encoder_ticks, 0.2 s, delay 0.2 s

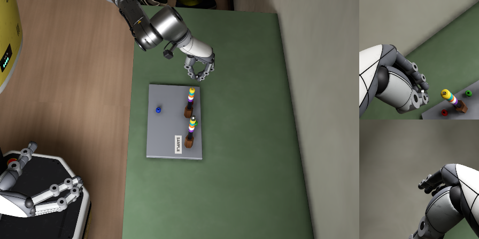R joints -8 37 66 130 -80 68 -107, 362 -419 558, 54 84 7, 84 -54 -4, 104, tips 9 -10 133, 25 112 135, 7 113 135, -11 113 131. L joints 35 40 -45 117 20 -91 66, 627 190 181, 0 0 -100, -99 -12 0, 4, tips 17 -38 134, 26 -58 135, 6 -60 135, -11 -46 61. Torso joints 827. Base. Camera 585 -930 1444, 0 60 -80, 99 11 9
1952,2468,2795,3524,1136,2820,834,104,9,-10,133,25,112,135,7,113,135,-11,113,131,2444,2503,1532,3377,2279,1017,2802,4,17,-38,134,26,-58,135,6,-60,135,-11,-46,61,827,0,0,2048

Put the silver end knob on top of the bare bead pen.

1952,2468,2794,3523,1136,2820,833,104,9,-10,133,25,112,135,7,113,135,-11,113,131,2447,2493,1525,3377,2272,1009,2807,0,17,-50,130,24,-52,133,6,-54,132,-11,-47,60,827,0,0,2048
